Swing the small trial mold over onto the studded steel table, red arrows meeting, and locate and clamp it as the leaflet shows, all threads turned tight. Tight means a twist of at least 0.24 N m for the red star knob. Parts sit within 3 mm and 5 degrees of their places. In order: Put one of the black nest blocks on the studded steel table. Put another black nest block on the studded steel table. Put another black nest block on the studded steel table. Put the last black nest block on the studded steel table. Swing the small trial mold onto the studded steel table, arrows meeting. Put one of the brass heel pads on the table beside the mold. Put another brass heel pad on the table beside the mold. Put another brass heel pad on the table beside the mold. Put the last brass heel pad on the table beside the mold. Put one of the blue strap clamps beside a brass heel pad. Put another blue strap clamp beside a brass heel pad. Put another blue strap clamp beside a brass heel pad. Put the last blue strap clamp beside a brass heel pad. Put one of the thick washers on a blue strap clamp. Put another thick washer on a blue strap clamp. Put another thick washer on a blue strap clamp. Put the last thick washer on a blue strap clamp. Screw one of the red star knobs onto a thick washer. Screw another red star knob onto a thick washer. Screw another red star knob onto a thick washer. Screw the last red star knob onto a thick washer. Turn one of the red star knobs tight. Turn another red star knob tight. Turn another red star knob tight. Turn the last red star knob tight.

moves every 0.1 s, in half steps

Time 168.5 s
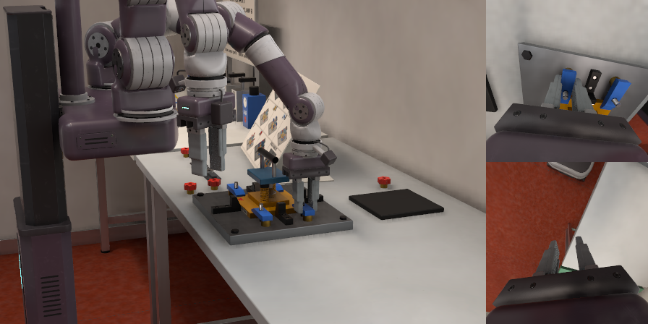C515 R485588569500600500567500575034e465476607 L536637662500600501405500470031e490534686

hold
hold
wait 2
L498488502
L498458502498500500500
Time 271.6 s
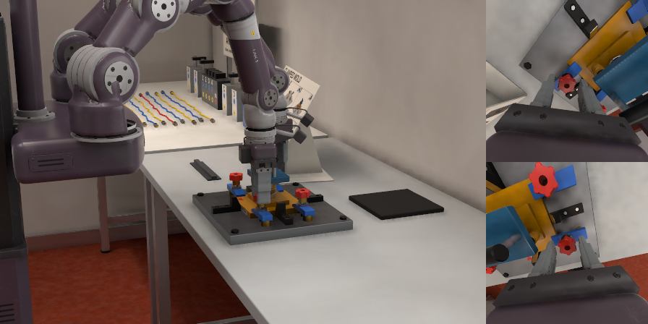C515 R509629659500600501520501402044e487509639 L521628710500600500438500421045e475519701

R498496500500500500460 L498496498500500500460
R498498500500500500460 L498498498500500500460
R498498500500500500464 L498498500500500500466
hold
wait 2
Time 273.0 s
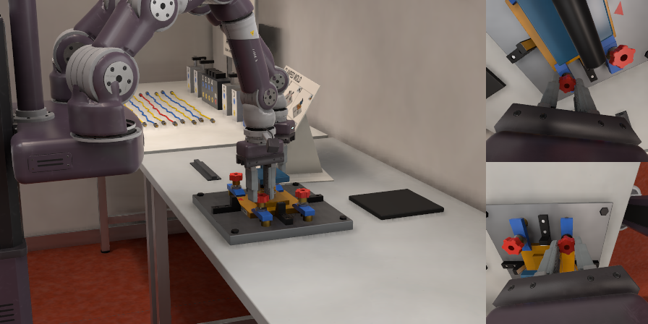C515 R509629659501600500407500463031e486509639 L520628710500600500413500549031e475519701

R498500500502614502500 L502498498500616498500
R498500500502614502500 L502498498500616498500
R496500500502614500500 L504498498500616498500
R496500500502616500500 L504498496500616498500
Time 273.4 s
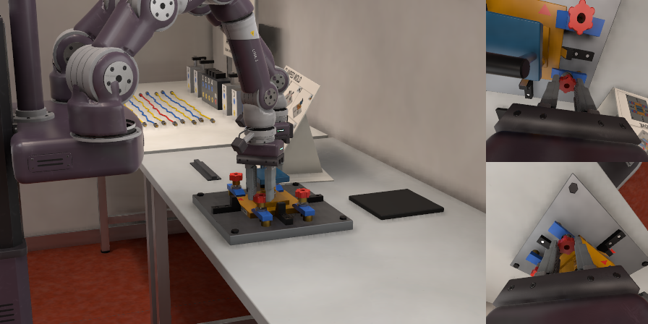C515 R509629659501600499411501545031e486510639 L520628710499600500481500598031e475519701

R496500500502614502500 L504498496498614498500
R496500500502612500500 L504498496498614498500
R496500500502614500500 L505498494498616498500
R496500500502616500500 L503498494498616498500
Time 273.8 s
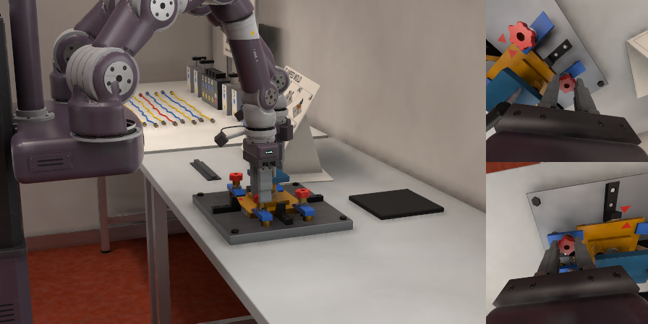C515 R510629659500600499474501597031e486510639 L520628711499600501561500579031e475519701

R496500500504616500500 L503498494498616498500
R496500502504614500500 L503498492498614498500
R496500502502614500500 L503498492498616498500
R496500502504614500500 L501498492498616498500
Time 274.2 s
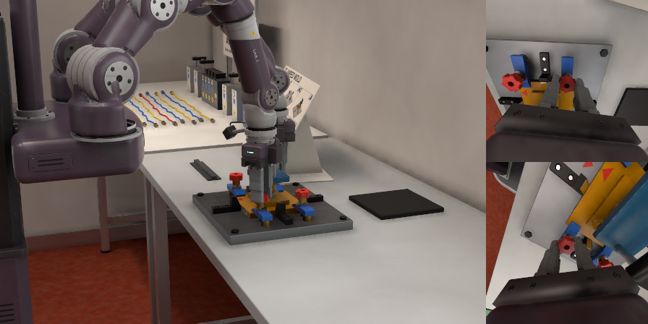C515 R510629659500600499547501588031e486510639 L520628711499600501599501516031e475519701

R496500502504616500500 L501498492498616500500
R496500502502616500500 L501498492498616500500
R496500502502614500500 L499498492498616500500
R498500502504614498500 L499498492498610500500
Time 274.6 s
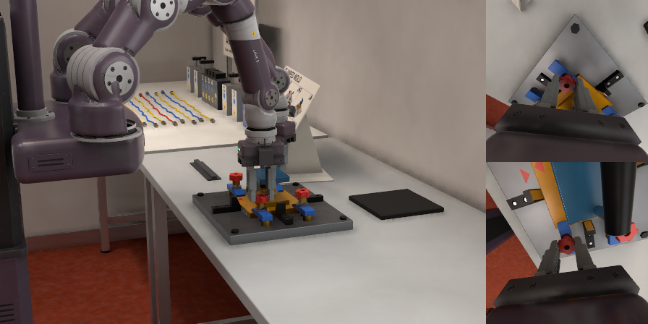C515 R509629659499600499598501522031e487510639 L521628711499600501576501435031e475519701

R498500502502614498500 L499498494498568500500
R498500502502608498511 L497498494498526500511
R498500502502568498500
hold
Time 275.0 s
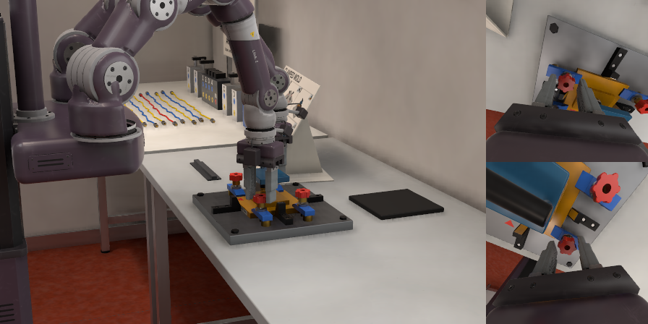C515 R509630659500600500585500447042e486510639 L521628710500600501544501410042e475519700

R498498500500504500500
hold
hold
hold
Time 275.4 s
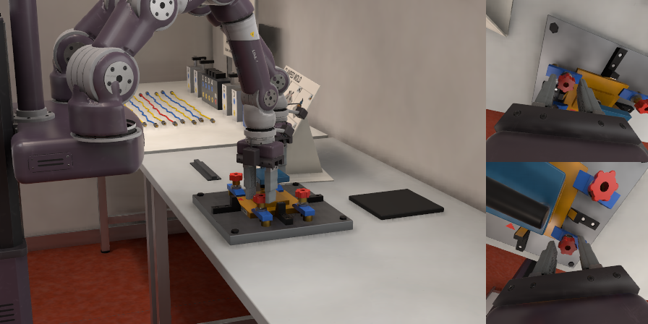C515 R509630659500600500582500443042e486510639 L521628710500600500544500410042e475519700

R498498498500450500500 L498498498500452500500
R498498498500400500500 L498498498500402500500
R500498500500380498500 L498498500500382500500
R498498500500380498500 L498498500500384500500
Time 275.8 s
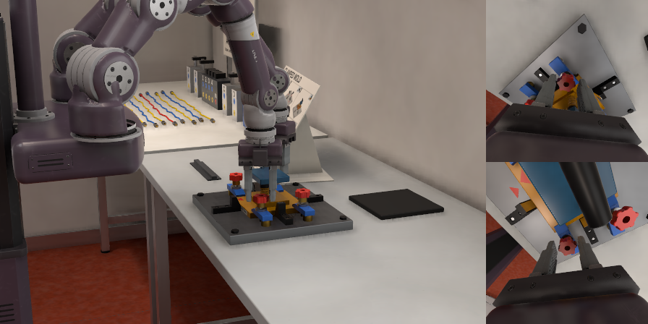C515 R509630659500600500600500497042e486510639 L521628710500600500585500448042e475519701

R498498500500378500500 L498498498500384500500
R498498498500378500500 L498498498500382500500
R498498498500380500500 L498500498498384502500
R498498498500380500500 L498500500498382502500
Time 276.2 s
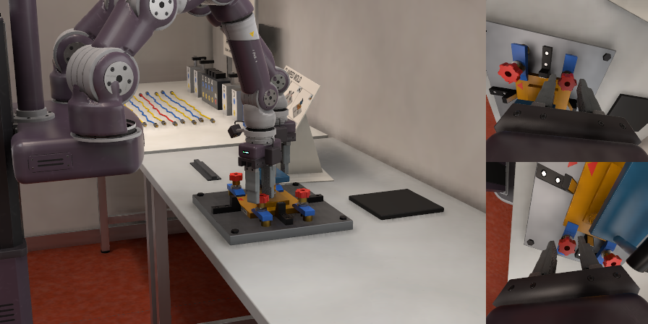C515 R509629659500600500555500584042e486510639 L521629710499600499591501542042e475519701

R498498498500380500500 L500498500500382500500
R498500498498378500500 L500496500500384500500
R498500498498380500500 L498498498500384500500
R498498500500380500500 L498498498500384500500
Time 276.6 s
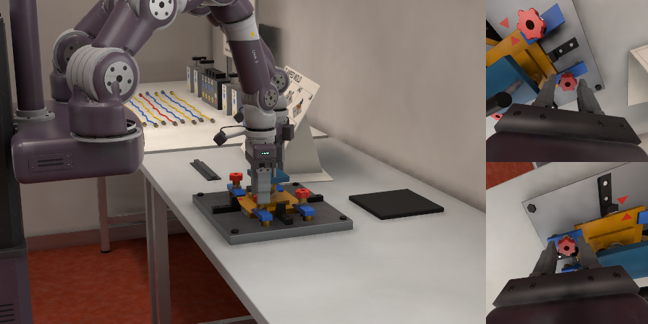C515 R509630659500600499479501598042e486510639 L521628710500600500536500593042e475519701

R498498500500380500500 L498498498500384502500
R498498498500380498500 L498498500498384502500
R498498498500380498500 L498498500500384500500
R498498500500380500500 L498498500500382500500
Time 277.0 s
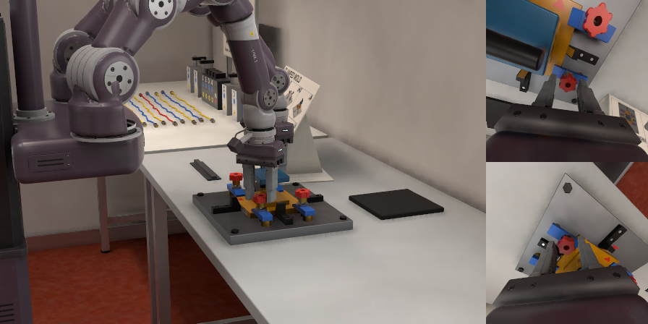C515 R509629659500600500411500545042e486510639 L521628710500600500453500588042e475519701

R498498500500378500500 L498498498500382500500
R500500498500378498500 L498498498500382500500
R500500498500378498500 L498498498500382500500
R498498500498380498500 L498498500500384500500
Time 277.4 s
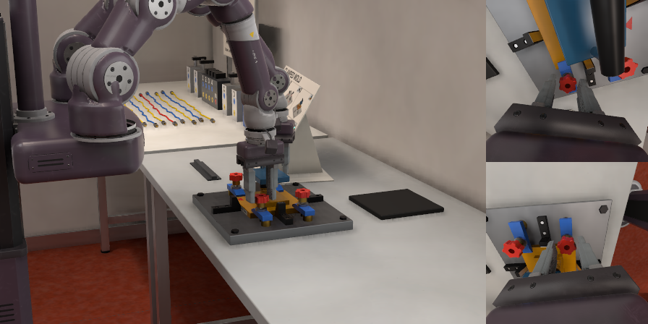C515 R509630659500600500409500458042e486510638 L521628710500600500402500520042e475519701

R498498500498380498500 L498498500500382500500
R498498500500382500500 L498498500500384500500
R498498498500380500500 L498498498500384500500
R498498498500386500460 L498498498500390500460
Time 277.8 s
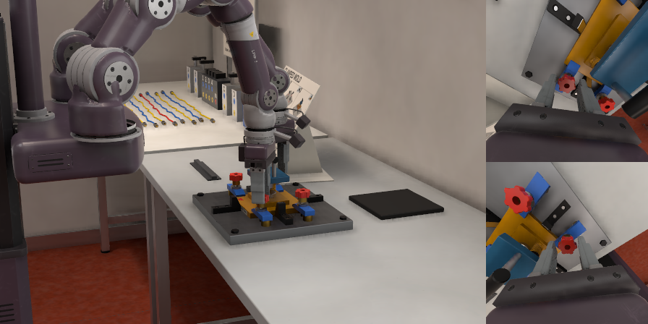C515 R509630659500600500486500401042e486510638 L521628710500600500428500430042e475519701

R498498498500428500460 L498498498500430498460
R498498500500474500460 L498498500500474498460
R500498500502496498500
hold
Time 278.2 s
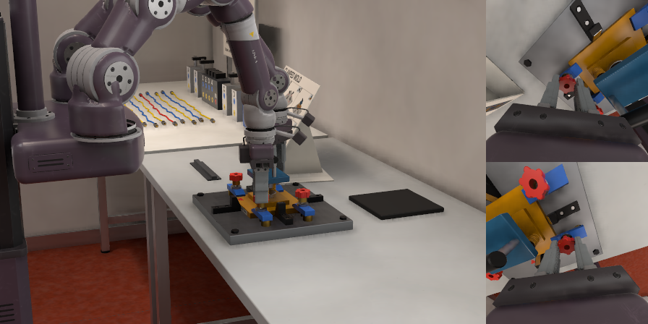C515 R509630659500600500508500400031e486510638 L521628710500600500445500417031e475519701

hold
R500498500500548500500 L496498498500550500500
R500498500500594500500 L496498498500598500500
R500498500502610498500 L498498500500616500500
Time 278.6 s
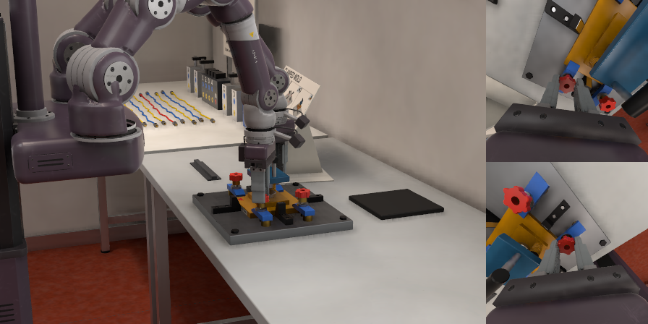C515 R509630659500600500476500403031e486510638 L521628710500600500420500440031e475519701

R500498500500614500500 L498498500500618500500
R498498500500612500500 L498498500500616498500
R498498500500610500500 L500498500500618498500
R498498500502612500500 L500498500500618498500
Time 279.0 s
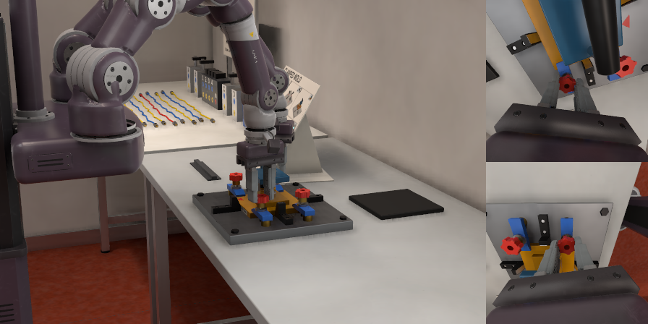C515 R509630659500600500407500462031e486510639 L520629710500600500406500534031e475519701

R498498500502614500500 L502498500500618498500
R498498500500612500500 L502498500500616498500
R498498500500610500500 L504498498500618496500
R496498500502610500500 L504498498500616498500
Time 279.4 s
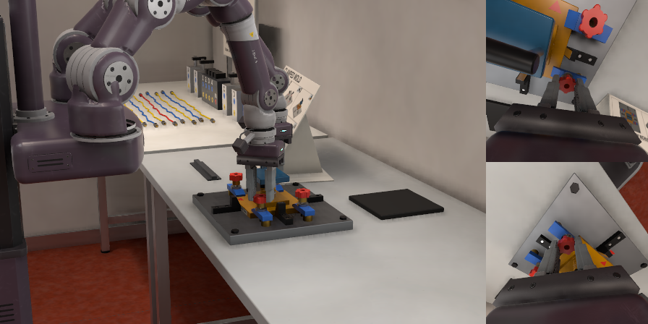C515 R509630659500600499410501543031e486510639 L520629710499600500466500594031e475519701

R496498500502612500500 L504498498500618498500
R496498500502612502500 L504498496498618496500
R496498500502612502500 L504498496498618498500
R496498500502612500500 L505498494498616498500
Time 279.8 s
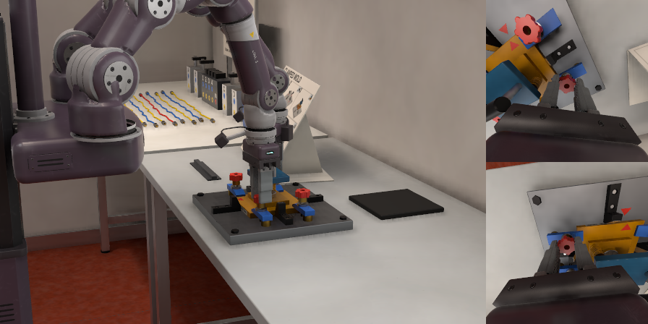C515 R510630659500600499471501596031e486511639 L520629711499600500550501587031e475520701

R496498500502612500500 L505498494498616498500
R496498502502610500500 L505498492498616498500
R496498502504610500500 L503498492498618498500
R496498502504612500500 L503498492498620498500
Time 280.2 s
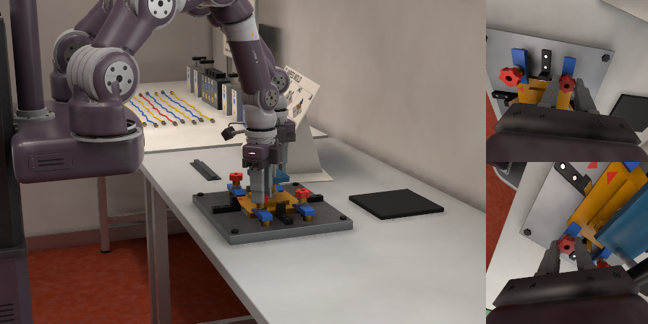C515 R510630659500600499542501591031e486511638 L520629711499600501596501528031e475520701

R496498502504612500500 L501498492498618498500
R496498502504612500500 L501498492498616498500
R496498502502614500500 L499498492498618498500
R496498502502612500500 L499498492498618498500
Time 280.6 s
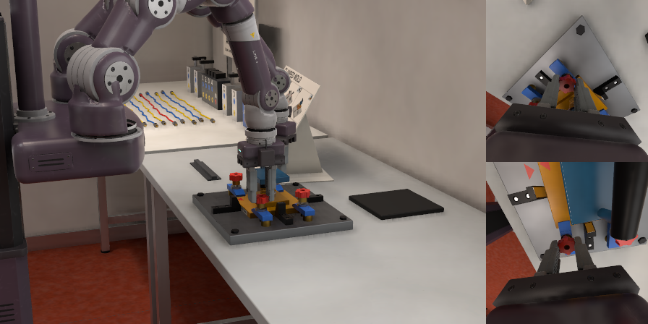C515 R509630659499600499595501530031e486510638 L521629711499600501583501444031e475520701

R498498502502610498500 L499498492498608498500
R498498502502612498500 L497498492498568500500
R498498502502604498511 L497498494498526500511
R498498502502566498500 L497498494
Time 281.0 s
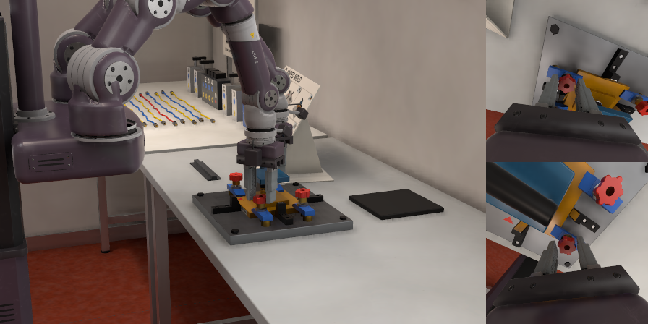C515 R509630659500600500585500447042e486510638 L521629710499600501544501410042e475520700

hold
R498500500500504500500
hold
R500498500
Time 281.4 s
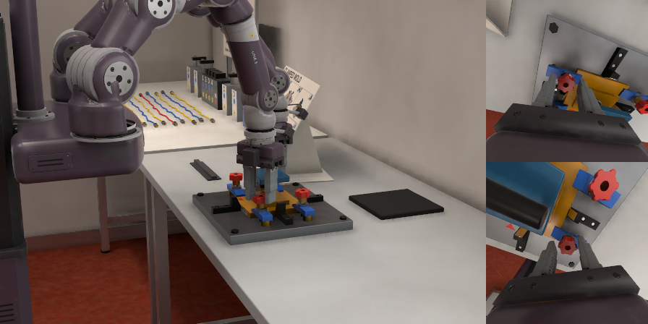C515 R509630659500600500582500442042e486511638 L521629710499600500544501410042e475520700

hold
hold
hold
R498498498500450500500 L498498498500452500500
R498498498500400498500 L498498498500402500500
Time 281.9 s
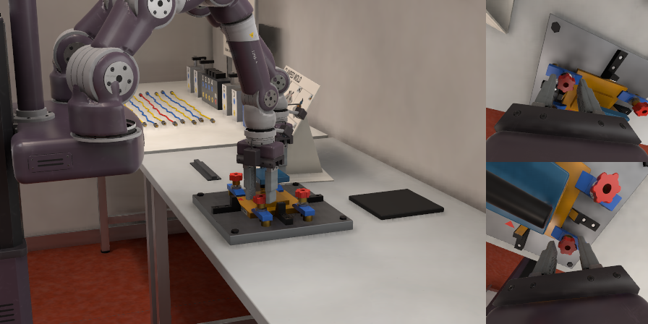C515 R509630659500600500589500455042e486511638 L521629710499600500556500417042e475520701

R498498500500382498500 L498498500500384500500
R498500500500380500500 L498498500500384500500
R498500498500380500500 L498498500500382500500
R498498498500378500500 L498498498500380500500
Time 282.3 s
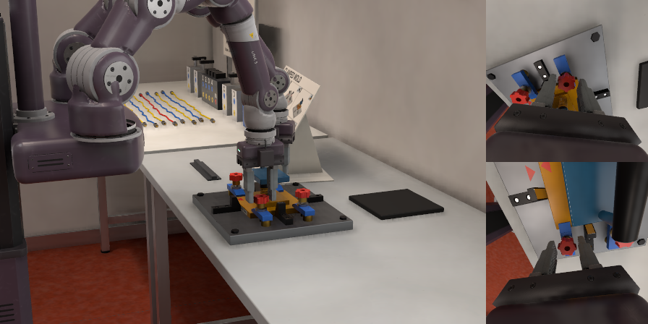C515 R509630659500600500591500541042e486511638 L521629710500600500599500490042e475520701

R498498498500380500500 L498498498500384502500
R498498498500380500500 L498498498500384502500
R498498498500380500500 L498498500500382500500
R498498500500378498500 L498498500500382500500
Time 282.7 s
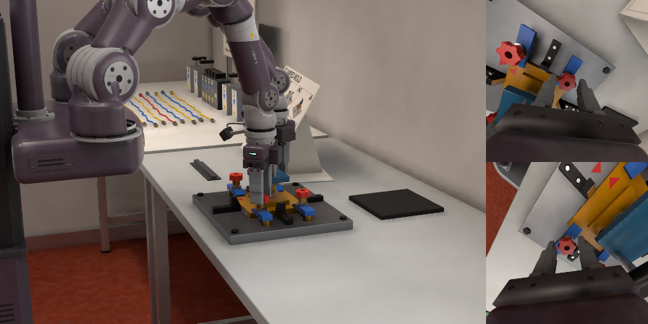C515 R509630659499600500525500597042e486511638 L521629710500600500572500570042e475520701

R498498500500380498500 L498498498498382500500
R498498498498380500500 L498498498500382500500
R498500498498378500500 L498498500500382500500
R498500500500378500500 L498498500500382500500
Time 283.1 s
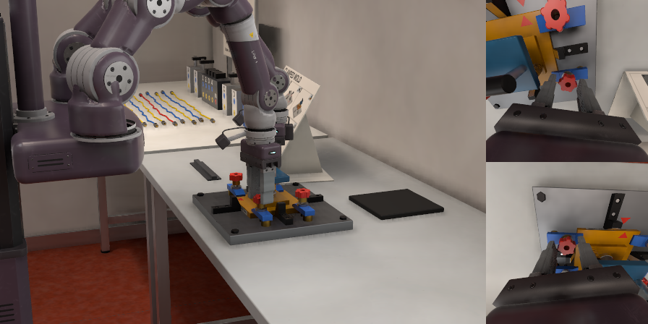C515 R509630659500600499449500586042e485511638 L521629710500600500503500600042e475520701

R498498500500380498500 L498498498498382500500
R498498498500380498500 L498498498498384500500
R498498498500378500500 L498498500500382500500
R498498498500378500500 L498498500500382500500
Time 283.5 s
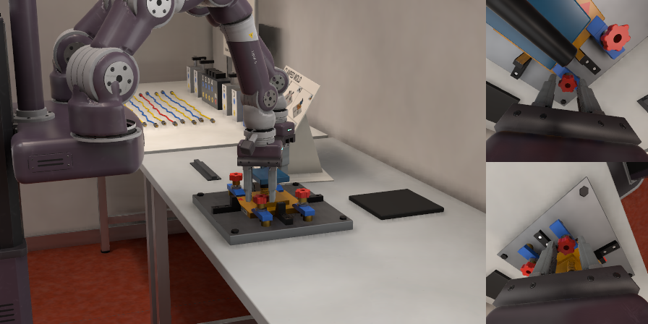C515 R509630659500600500400500502042e485511638 L521629710500600500419500558042e475520701

R500498500500378498500 L500498498498382500500
R498498500500380498500 L498498498498380500500
R498498500498380498500 L498498500500382500500
R498500498498378498500 L498498500500382500500
